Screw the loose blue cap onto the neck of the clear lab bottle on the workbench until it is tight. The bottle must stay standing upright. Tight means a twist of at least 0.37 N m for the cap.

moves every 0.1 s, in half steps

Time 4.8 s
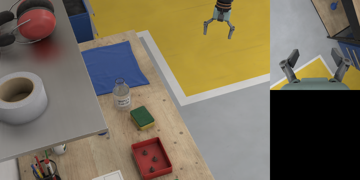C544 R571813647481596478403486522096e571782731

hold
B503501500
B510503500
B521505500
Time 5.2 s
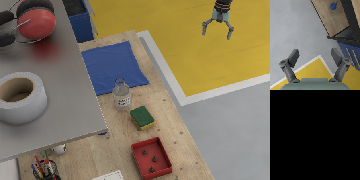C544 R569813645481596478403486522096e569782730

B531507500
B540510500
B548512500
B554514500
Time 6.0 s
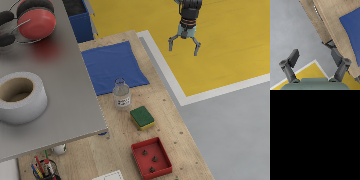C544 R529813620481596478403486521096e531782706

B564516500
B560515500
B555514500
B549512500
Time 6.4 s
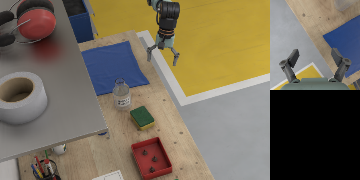C544 R506813606482596478403486521096e508782692

B542510500
B533508500
B522506500
B511503500
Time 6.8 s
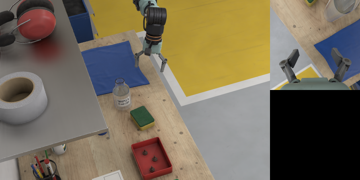C544 R495813599482596478403486521096e495782684

hold
hold
hold
hold
hold
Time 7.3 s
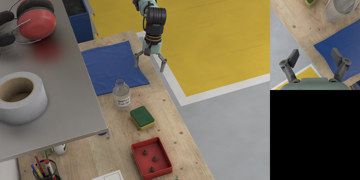C544 R495813599482596478403486521096e494782683

R486488483495514503466
R469474466489528505500
R454452449486536508500
R448436444484540509500
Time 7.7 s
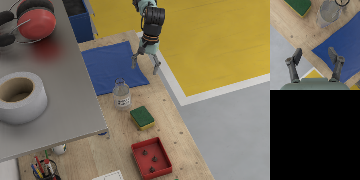C544 R489807593474594476409485539074e495780678

R448424436482540510500
R448422434482538510500
R449426428484534509500
R448430422482532510500
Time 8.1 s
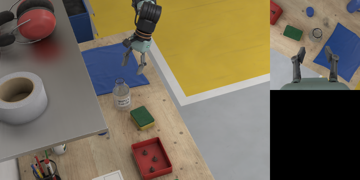C544 R478791578461588474425486564062e494773662

R447440417482530510500
R445454414481530508500
R441470409481528508500
R441484409481524508500
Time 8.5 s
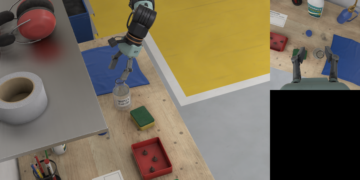C544 R466781560450582473442491581062e493762646

R442496411481522508500
R448506419481520508500
R460510440486514508500
R475508461491508504500
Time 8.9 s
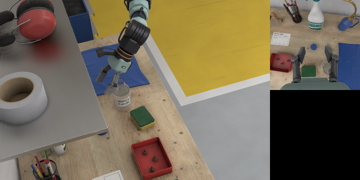C544 R454781543441576473456498590062e490749635

R486506480
R495504493
hold
R502502499
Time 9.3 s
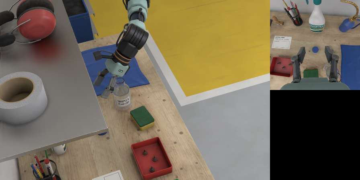C544 R453782541440575472457499590062e489746633

hold
hold
hold
R500504500
R500514500e500514500
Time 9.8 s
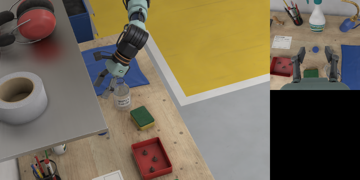C544 R453783540440575472457500590062e489747633

R500528500e500530500
R500540500e500542500
R500548500e501546502
R500554500e500546503
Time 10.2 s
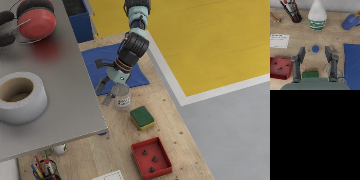C544 R453793540440575472457500590062e489755633

R500548500e501544502
R500544500e500544500
R500544500e500544500
R500544500e500544500
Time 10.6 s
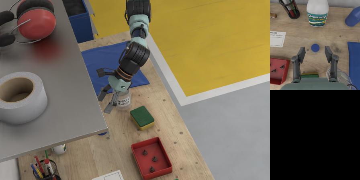C544 R453803540440575472457500590062e489764633

R500542500e500544500
R500544500e500544500
R500542500e500544500
R500534500e500544500
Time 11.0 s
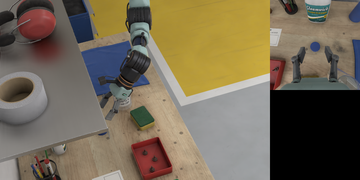C544 R453812540440575472457500590062e489774633

R500522500e500534500
hold
hold
hold
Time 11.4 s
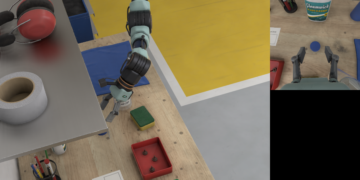C544 R453814540440575472457500590062e489778633

hold
hold
R490514497
R481528491
R476538490
